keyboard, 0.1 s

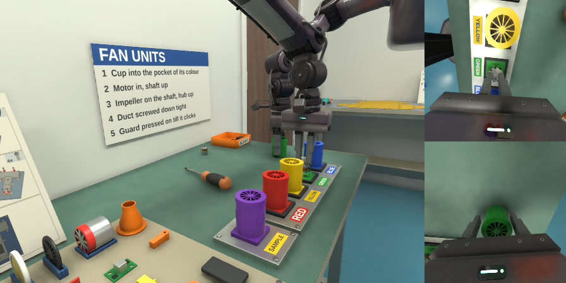R 222 253 833, 0 100 0, 43 0 90, 66. L 229 213 618, 0 100 0, -81 0 58, 14. Base. Camera 281, -1 25 97, 100 4 0

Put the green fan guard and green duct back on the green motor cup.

R> x21 L> f1 x7
